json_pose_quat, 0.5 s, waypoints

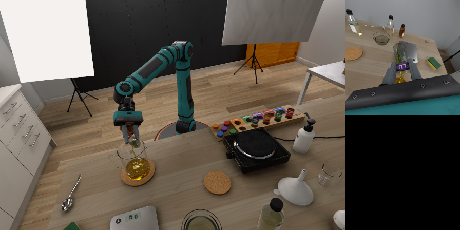R 605 -383 1120, 88 -5 -47, 16 -90 40, 31. Base. Camera 1166 -327 1603, -79 17 -59, 28 95 -12
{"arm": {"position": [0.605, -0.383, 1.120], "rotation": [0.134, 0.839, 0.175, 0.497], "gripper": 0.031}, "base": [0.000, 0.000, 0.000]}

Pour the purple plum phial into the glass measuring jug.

{"arm": {"rotation": [0.079, 0.854, 0.083, 0.508], "gripper": 0.001}}
